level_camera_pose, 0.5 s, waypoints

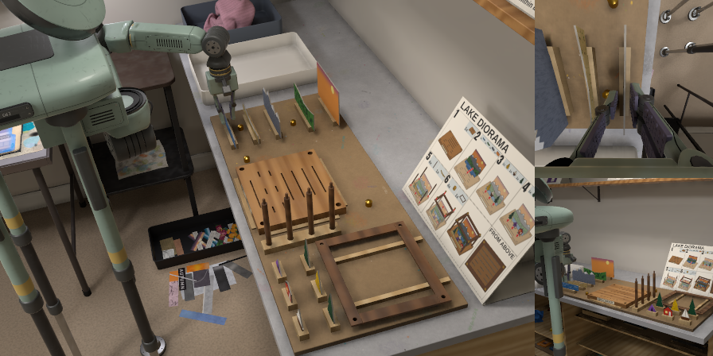R -214 1032 1585, 0 100 0, -97 0 -26, 20. Base. Camera 1126, -6 63 77, 100 9 0
R446758646500600500403500474020 B500500500

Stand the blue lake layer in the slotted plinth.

R446768646500600501403500474020
